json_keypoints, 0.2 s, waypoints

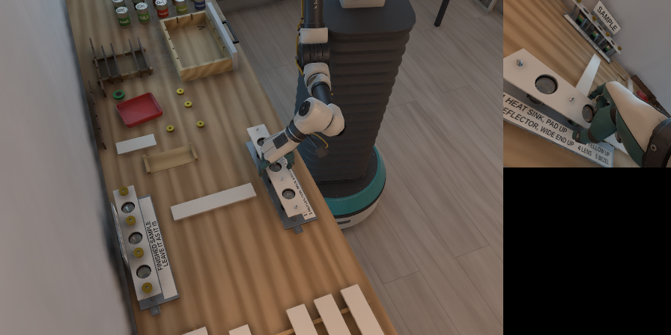R 516 -335 63, -7 -1 -100, 27 -96 -1, 48, tips 16 4 124, 15 90 125, 6 43 73, -10 41 63, -22 40 57. Base. Camera 1320 -467 1158, -60 5 -80, 8 100 0
{"arm": {"points": [524.6, -334.1, 182.2, 506.8, -302.5, 62.9, 525.0, -367.8, 62.1], "thumb": [16.4, 3.8, 124.5], "index": [14.8, 89.9, 125.3], "middle": [6.0, 43.3, 72.8], "ring": [-9.9, 41.3, 62.7], "little": [-21.5, 39.6, 57.0]}, "base": [0.0, 0.0, 0.000]}

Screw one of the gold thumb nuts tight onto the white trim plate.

{"arm": {"points": [524.6, -334.0, 189.3, 506.7, -301.9, 70.0, 525.2, -368.1, 69.2], "thumb": [15.0, 2.9, 124.4], "index": [14.9, 89.8, 125.3], "middle": [6.0, 43.8, 73.7], "ring": [-9.9, 40.9, 64.4], "little": [-21.4, 39.6, 58.4]}, "base": [-0.1, -0.2, 0.000]}
